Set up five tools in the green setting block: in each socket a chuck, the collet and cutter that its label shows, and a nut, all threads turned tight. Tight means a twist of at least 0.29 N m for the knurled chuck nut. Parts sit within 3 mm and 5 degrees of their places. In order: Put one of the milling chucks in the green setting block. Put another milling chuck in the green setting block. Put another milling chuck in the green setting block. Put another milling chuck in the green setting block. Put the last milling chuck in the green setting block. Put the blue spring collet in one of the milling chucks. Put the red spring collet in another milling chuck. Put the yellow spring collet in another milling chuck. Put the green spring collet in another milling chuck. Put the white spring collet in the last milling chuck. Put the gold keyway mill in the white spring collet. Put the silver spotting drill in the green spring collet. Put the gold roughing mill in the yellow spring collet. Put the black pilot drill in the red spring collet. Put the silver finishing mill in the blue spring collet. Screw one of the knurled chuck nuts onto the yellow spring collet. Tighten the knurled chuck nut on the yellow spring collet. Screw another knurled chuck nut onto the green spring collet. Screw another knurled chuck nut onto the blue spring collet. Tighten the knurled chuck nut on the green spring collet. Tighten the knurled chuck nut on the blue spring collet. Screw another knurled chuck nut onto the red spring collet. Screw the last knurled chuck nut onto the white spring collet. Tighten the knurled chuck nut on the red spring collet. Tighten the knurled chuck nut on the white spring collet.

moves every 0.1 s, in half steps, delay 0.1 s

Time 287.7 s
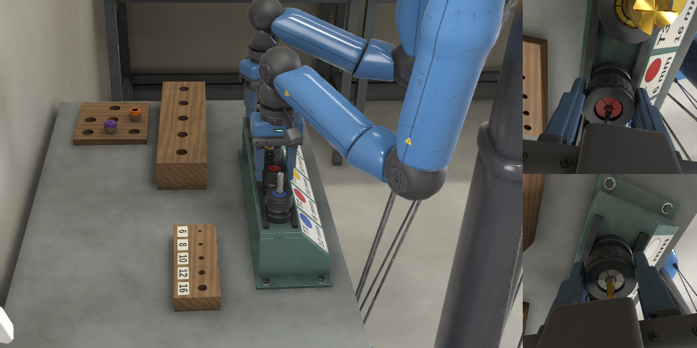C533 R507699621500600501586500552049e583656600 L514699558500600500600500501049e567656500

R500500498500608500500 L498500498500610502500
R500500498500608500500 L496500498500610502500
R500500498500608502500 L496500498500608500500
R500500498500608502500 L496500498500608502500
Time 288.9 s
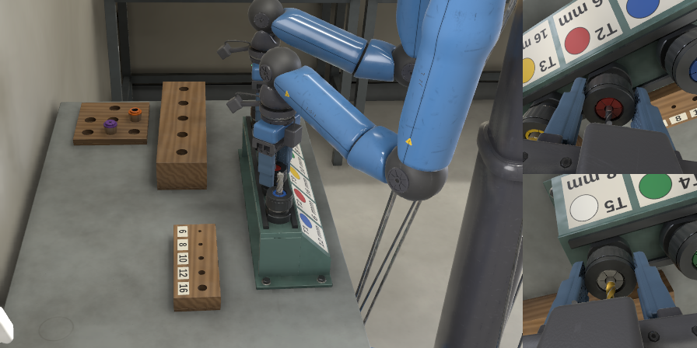C533 R508699621500600500500500400049e583656600 L514700557501600500446500416053e567656500

R500500500500402500500 L498498500500400502500
R502500500500400500500 L502498500500398500500
R502500500500400500500 L502500498500398500500
R500500500500398500500 L502500500500398500500
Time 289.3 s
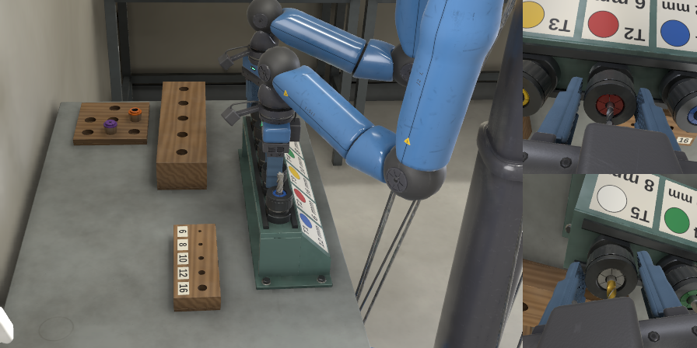C533 R507699621500600500563500422056e583656600 L513700557500600500512500401056e566656500

R500500500500398500500 L500500500500398500500
R500500500500400500500 L500500500500398500500
R500498500500400500500 L500500500500398500500
R500498500500400500500 L500498500500398500500
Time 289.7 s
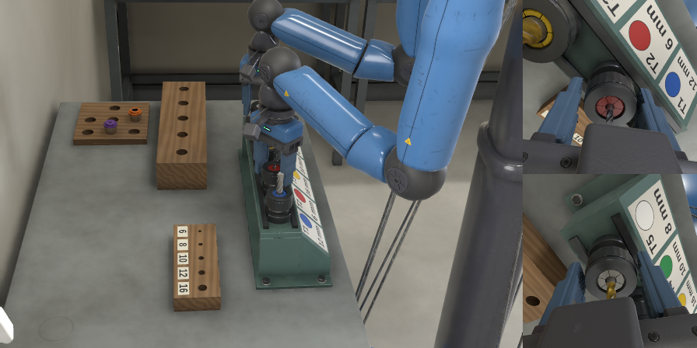C533 R507699621500600500599500488056e583656600 L513700557500600500579500438056e567656500

R500500500500400500500 L500498500500398500500
R502500500500398500500 L500500500500398500500
R502500498500400500500 L500500500500400500500
R500500498500400500500 L500500500502400500500
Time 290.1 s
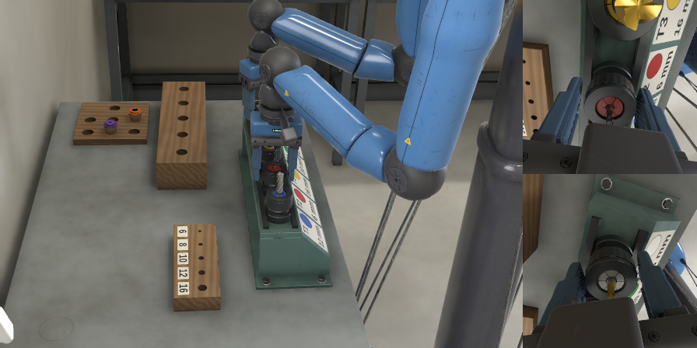C533 R507699621500600500579500561056e583656600 L513700557500600500599500512056e566656500

R500500500500398500500 L500500500502398500500
R500500500500400500500 L500500500500398500500
R500498500500400500500 L500500500500398498500
R500498500500398500500 L500500500500398498500
